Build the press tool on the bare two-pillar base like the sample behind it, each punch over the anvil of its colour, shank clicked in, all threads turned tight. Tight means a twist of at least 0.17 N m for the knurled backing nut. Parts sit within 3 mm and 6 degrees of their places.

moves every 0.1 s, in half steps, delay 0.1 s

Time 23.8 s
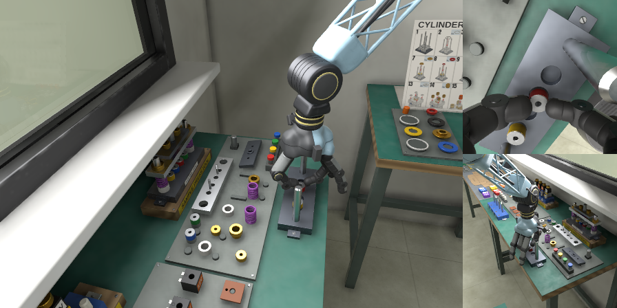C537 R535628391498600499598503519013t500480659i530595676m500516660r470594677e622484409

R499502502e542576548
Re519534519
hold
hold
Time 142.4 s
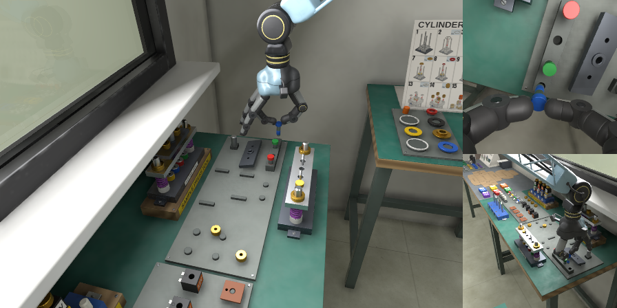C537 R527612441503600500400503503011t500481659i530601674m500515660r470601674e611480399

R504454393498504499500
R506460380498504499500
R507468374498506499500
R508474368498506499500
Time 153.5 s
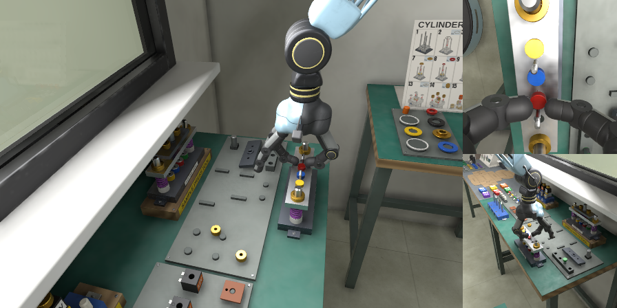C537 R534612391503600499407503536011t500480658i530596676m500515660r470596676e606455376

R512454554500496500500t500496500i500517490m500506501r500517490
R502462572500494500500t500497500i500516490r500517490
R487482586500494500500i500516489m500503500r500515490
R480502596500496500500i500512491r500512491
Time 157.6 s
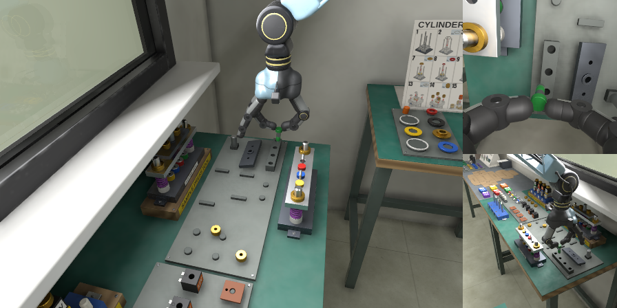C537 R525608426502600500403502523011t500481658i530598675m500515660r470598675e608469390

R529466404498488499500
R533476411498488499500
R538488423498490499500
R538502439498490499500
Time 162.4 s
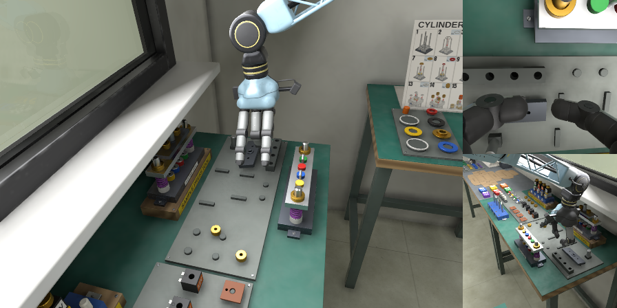C537 R514614421512598487474490404024t500475658i530621660m500522660r470624657e608493404

R461552551498422495500
R465548543498428495500
R472542535500438496500
R480532523499456497500
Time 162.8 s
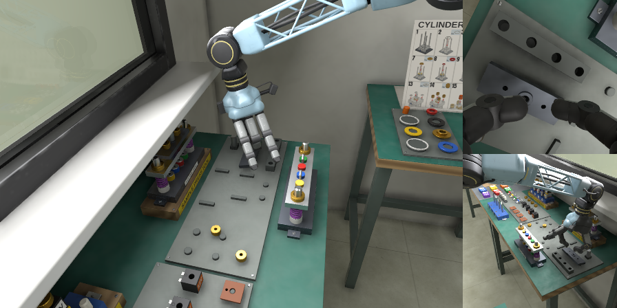C537 R507624431521597492525486404024t500475658i530621660m500522660r470625657e596515400

R489518512501478498500
R496506503
hold
hold
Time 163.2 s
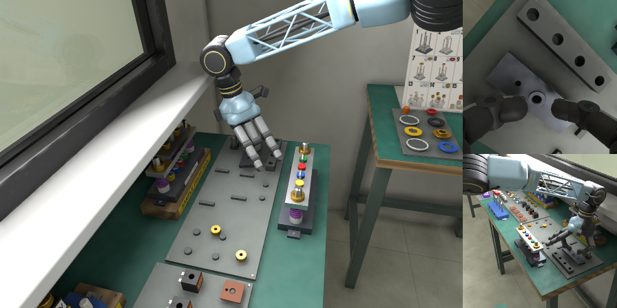C537 R505627433523597495538486409024t500475658i530621660m500522660r470625657e591523396

hold
hold
R498506499
R498512499
R498516499500502500500
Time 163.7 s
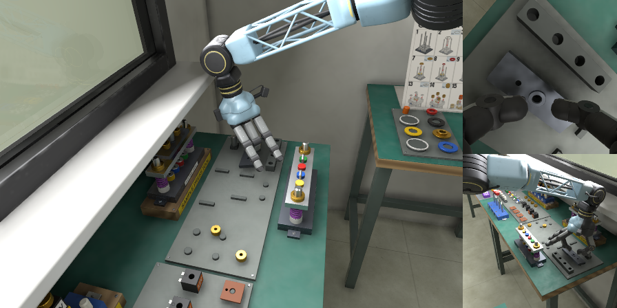C537 R505628433523597495538486409024t500475658i530621660m500522660r470625657e591523397

R498516499
R500514500t500501500
R500512500t500502500i500504497m500499500
R500506500t500505500m500495500
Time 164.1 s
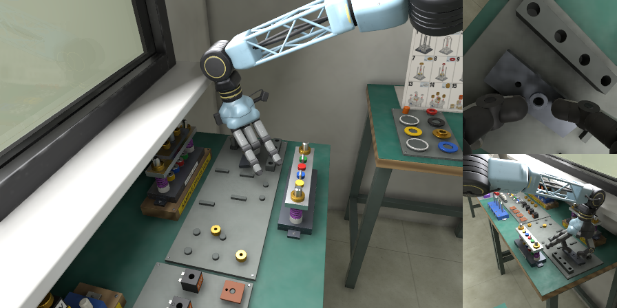C537 R505631433523597495537486408023t500475658i530621660m500522660r470625657e590525396

hold
R500502500t500504500m500495500
R500504500t500503500m500495500
Rt500498500m500499500
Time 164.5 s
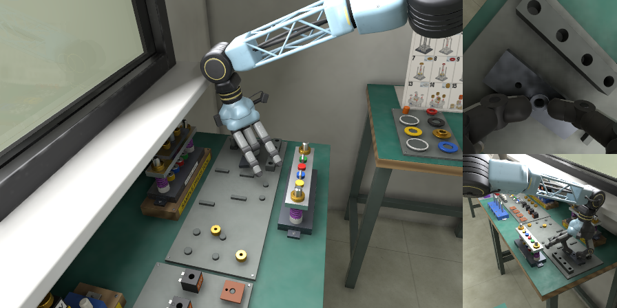C537 R505632433523597495537486408015t500480658i530624657m500518660r470625657e590526396

R501506498t500504497i500497503m500491495r500497503
Rt500510493i500493506m500482489r500493506
R502506501t500515491i500493506m500476485r500493506
Ri500492506r500492506
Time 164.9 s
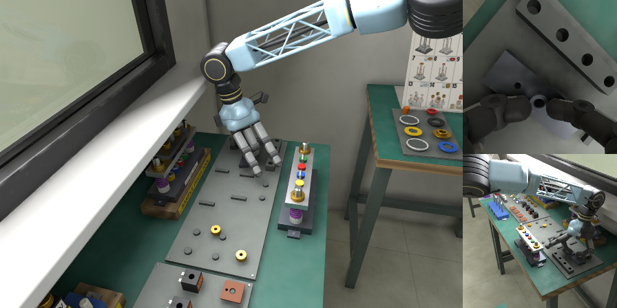C537 R505632433523597495537486408014t500479657i530622660m500517659r470622659e590526396

Rt500516491i500492506m500475485r500492506
Ri500492506r500492506
R501506498i500492505r500492505
Ri500492505r500492505
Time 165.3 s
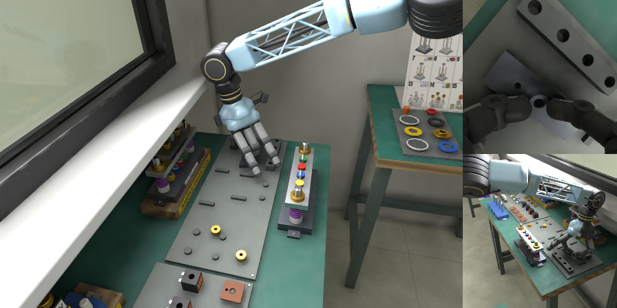C537 R505632434523597495538487408014t500480657i530612667m500517659r470612667e590526396

R501504498i500493504r500492505
R501500498i500493504r500492504
R501494498502500501500
R502490501503500504500i500495502r500496502
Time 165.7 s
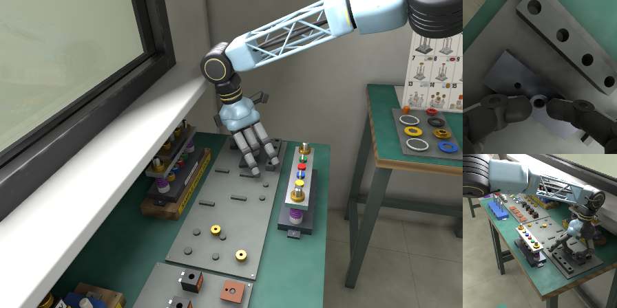C537 R505632433523597495538486408014t500480658i530603673m500517660r470602673e590526396

R502482501502500505500m500475484r500495502
R502474501502500505500i500497501
R502462492501502507500i500496502
R505448478501504507500
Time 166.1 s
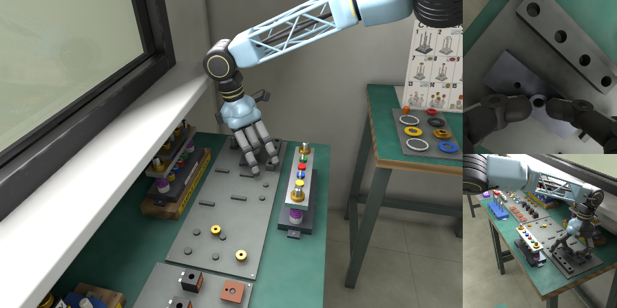C537 R505629433520598496538489408014t500479658i530598675m500516660r470596676e592521398

R512434461502506508500e544418524
R520428447502506508500
R529428434501506510500
R537428427501506510500
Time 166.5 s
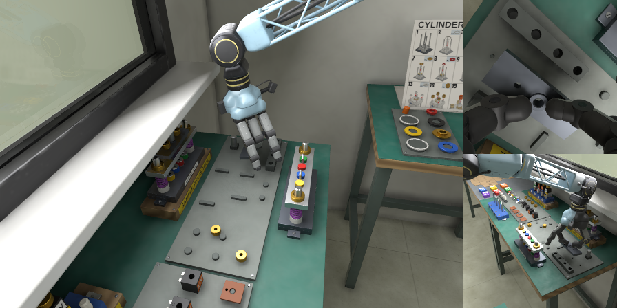C537 R507619427515599498535493407014t500479658i530594677m500516660r470595676e600506402

R546432420501504510500
R551440419501502507500
R557450417501498507500
R561460417501498507500e557420492
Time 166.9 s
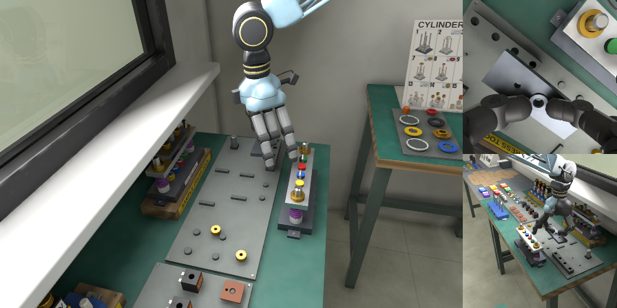C537 R515606411508600500533497406014t500479658i530594677m500516660r470595676e612484402

R563470418501496507500
R559482425499496506500
R551494435500496504500
R541504445500496504500
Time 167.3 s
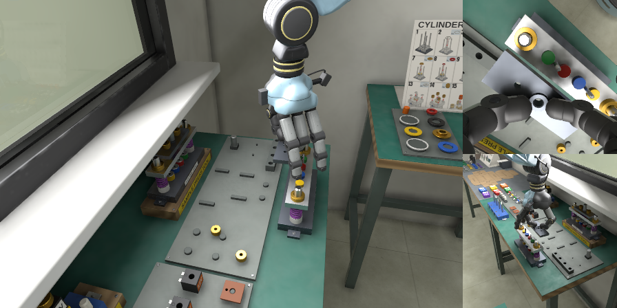C537 R527600395502600501535501406014t500479658i530594677m500516660r470595676e622468400

R529508463
R514506483
R504504497
hold
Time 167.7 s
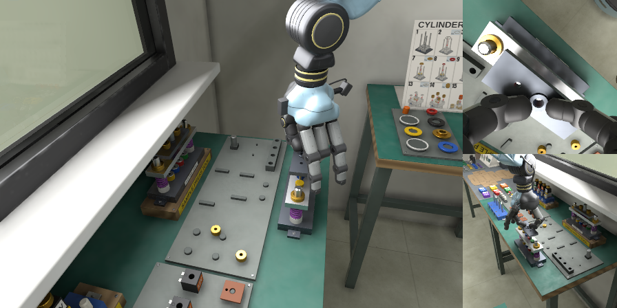C537 R533602387500600502537502407014t500479658i530594677m500516660r470595676e625463397

R500498500
hold
hold
hold
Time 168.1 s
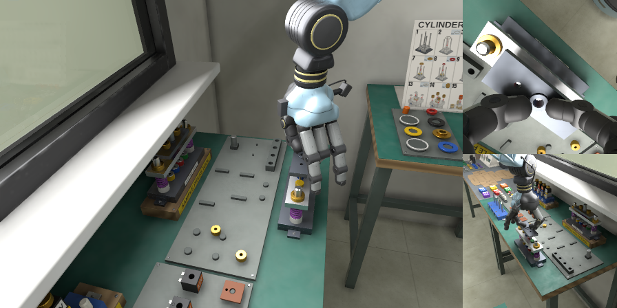C537 R533602387500600501537501407014t500479658i530594677m500516660r470595676e624463398

R500500500501500503500
R500502500
R502506501
R500508500
R500510500
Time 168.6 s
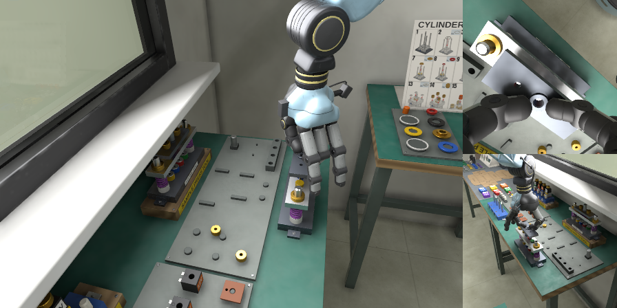C537 R533603387499600502537502407014t500479658i530594677m500516660r470595676e625463398

R500508500
R500508500
R501508498
R501510498
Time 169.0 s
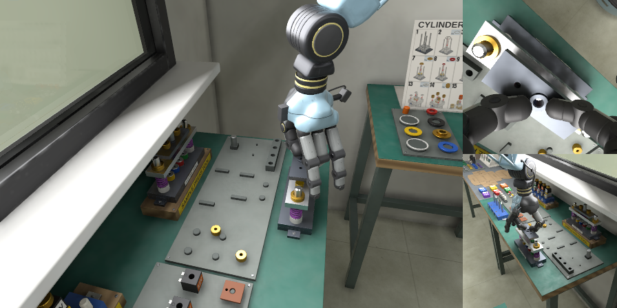C537 R533605387499600502537502407014t500479658i530594677m500516660r470595676e624465398

R501510498e496512507
R500510500
R500510500
R500508500
